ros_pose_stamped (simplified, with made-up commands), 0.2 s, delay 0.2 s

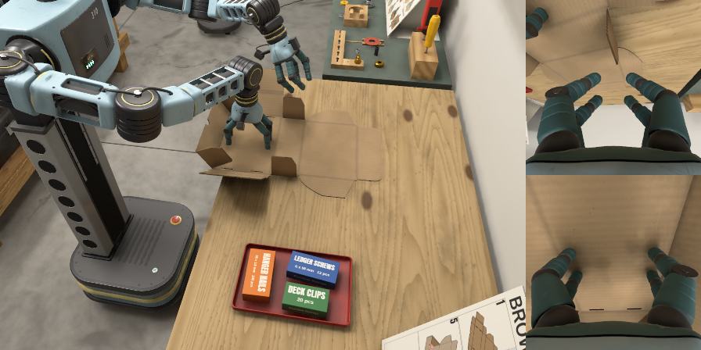R 505 7 865, 0 0 -100, -100 -1 0, 95, tips 18 -58 131, 19 54 131, -19 59 131, -19 -56 131. L 628 139 982, 49 -16 -86, 24 97 -4, 32, tips 19 24 131, 19 -24 131, -19 -24 131, -19 24 131. Base. Camera 735 -868 1675, -15 67 -73, 98 19 -2
right_pose: {position: {x: 0.5054, y: 0.0072, z: 0.8654}, orientation: {x: 0.712, y: -0.702, z: 0.000, w: 0.002}}
right_gripper: {position: 0.0954}
right_thumb: {thumb_x: 0.0185, thumb_y: -0.0577, thumb_z: 0.1310}
right_index: {index_x: 0.0186, index_y: 0.0539, index_z: 0.1310}
right_middle: {middle_x: -0.0186, middle_y: 0.0590, middle_z: 0.1307}
right_ring: {ring_x: -0.0186, ring_y: -0.0557, ring_z: 0.1306}
left_pose: {position: {x: 0.6276, y: 0.1393, z: 0.9819}, orientation: {x: 0.113, y: 0.957, z: -0.052, w: 0.262}}
left_gripper: {position: 0.0324}
left_thumb: {thumb_x: 0.0187, thumb_y: 0.0244, thumb_z: 0.1313}
left_index: {index_x: 0.0186, index_y: -0.0242, index_z: 0.1309}
left_middle: {middle_x: -0.0186, middle_y: -0.0242, middle_z: 0.1311}
left_ring: {ring_x: -0.0186, ring_y: 0.0242, ring_z: 0.1312}
base: {forward: 0.0000, left: 0.0000, turn_left: 0.000}

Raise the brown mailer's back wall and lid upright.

right_pose: {position: {x: 0.5045, y: 0.0077, z: 0.8529}, orientation: {x: 0.711, y: -0.703, z: 0.001, w: 0.000}}
right_gripper: {position: 0.1052}
right_thumb: {thumb_x: 0.0185, thumb_y: -0.0586, thumb_z: 0.1308}
right_index: {index_x: 0.0186, index_y: 0.0631, index_z: 0.1300}
right_middle: {middle_x: -0.0186, middle_y: 0.0603, middle_z: 0.1304}
right_ring: {ring_x: -0.0186, ring_y: -0.0597, ring_z: 0.1306}
left_pose: {position: {x: 0.6469, y: 0.1384, z: 0.9245}, orientation: {x: 0.017, y: 0.958, z: -0.081, w: 0.273}}
left_gripper: {position: 0.0302}
left_thumb: {thumb_x: 0.0187, thumb_y: 0.0215, thumb_z: 0.1313}
left_index: {index_x: 0.0186, index_y: -0.0224, index_z: 0.1309}
left_middle: {middle_x: -0.0186, middle_y: -0.0218, middle_z: 0.1311}
left_ring: {ring_x: -0.0186, ring_y: 0.0219, ring_z: 0.1313}
base: {forward: -0.0001, left: 0.0001, turn_left: 0.000}
